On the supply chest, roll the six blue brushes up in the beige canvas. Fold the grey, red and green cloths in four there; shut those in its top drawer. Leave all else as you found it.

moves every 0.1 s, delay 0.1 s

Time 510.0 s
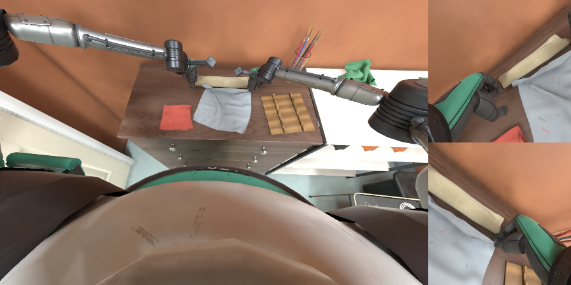C568 R542634371500600500506500600000t514542625i523550626m504550627r488547622l473549609e591554285 L475615364500600500495500400030t515476624i521431625m504431626r487430622l472428609e410527302 E506566

L499496493
hold
L500500499
hold
Rt503516495
R501499500t502508497i498497498m500501498r499506501l498505501
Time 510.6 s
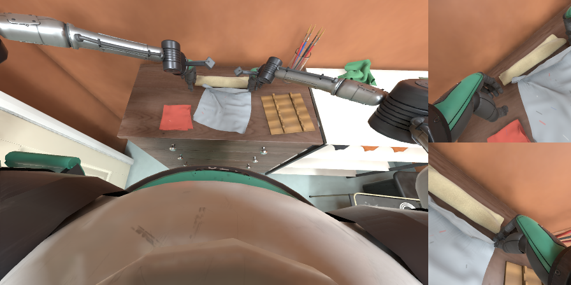C568 R542634371500600500506500600000t514542625i523550626m504550627r488547622l473549609e591554284 L475614362500600500495500400030t515476624i521431625m504431626r487430622l472428609e407526301 E506566

Rt502493500i499510501m500511499r500510500l499510501
R501499501t502483499i500517501m500518499r499520501l500517501
R501499501t503482499i499519500m500516499r500515500l500515500
Rt501486499i499516498m500511499l499511499
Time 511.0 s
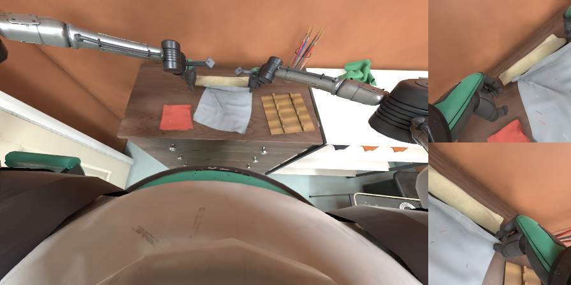C568 R542634371500600500506500600015t515532625i522560627m504564625r487562622l472563610e591554284 L475614362500600500495500400030t515476624i521431625m504431626r487430622l472428609e407526301 E506566

R501499500t500495499i499507498m500504500r501505499l501506499
R501499500t500499500i500501499
Rm500499500l501502500
Rm500499500r500501500
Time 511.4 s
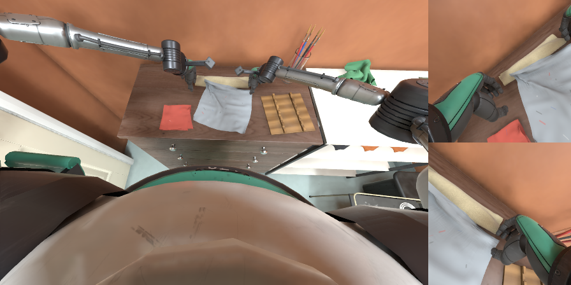C568 R542633371500600500506500600031t515524624i521570625m504570625r488569621l473571609e591554284 L475614362500600500495500400030t515476624i521431625m504431626r487430622l472428609e407526301 E506566

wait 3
R504494499
R507488498
R509483497
R509482496
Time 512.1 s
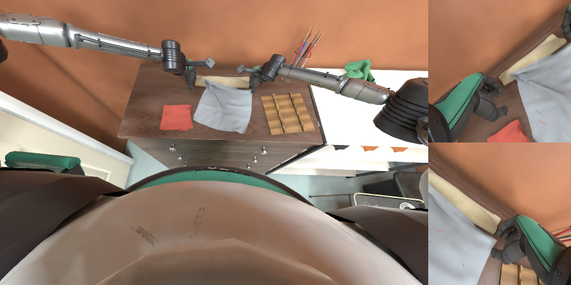C568 R544631371500600500506500600030t515524624i521569625m504569625r488570621l472572609e593553284 L475614362500600500495500400030t515476624i521431625m504431626r487430622l472428609e407526301 E506566

R508483495
R506485494
R503486490e511490495
R502487487
